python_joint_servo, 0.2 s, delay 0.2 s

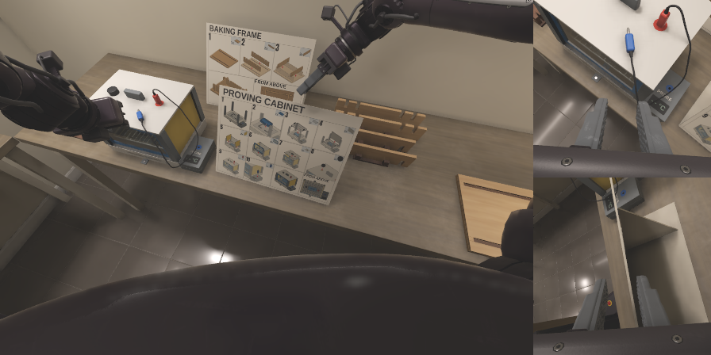R joints 114 36 -131 71 -36 62 -81, 600 -155 303, -10 68 -73, 74 -44 -51, 30. L joints 121 71 -113 124 -73 -20 -29, 515 311 304, 56 11 -82, 20 -98 0, 30. Torso joints 894. Base. Head -6 60. Camera 122 -7 688, 49 -5 -87, -10 -100 0
right.servo_j([1.987, 0.630, -2.279, 1.233, -0.620, 1.090, -1.420])
right.gripper.move(0.030)
left.servo_j([2.103, 1.245, -1.978, 2.160, -1.271, -0.350, -0.514])
left.gripper.move(0.030)
torso.move(0.894)
base.move(0.000, 0.000, 0.000)
head.move(-0.100, 1.050)

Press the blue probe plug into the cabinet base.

right.servo_j([2.001, 0.627, -2.196, 1.266, -0.745, 0.998, -1.173])
left.servo_j([2.103, 1.244, -1.977, 2.160, -1.272, -0.349, -0.513])
